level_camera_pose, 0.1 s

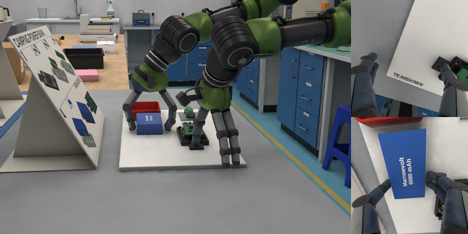R -62 301 1089, 0 100 1, 100 0 9, 72, tips 0 -45 146, 12 44 147, -12 44 147. L 79 299 892, 1 100 -3, -42 3 91, 126, tips 0 75 145, 12 -74 147, -12 -74 147. Base. Camera 1149, 0 25 97, 100 -1 0
R485575522500600501600500509072t500500500i500500500m500500500 L520575473501600497458503591126t500500500i500500500m500500500 B500500500

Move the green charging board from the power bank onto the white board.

R484575522500600501600500509072 L520577473504600492457509590126t500496503
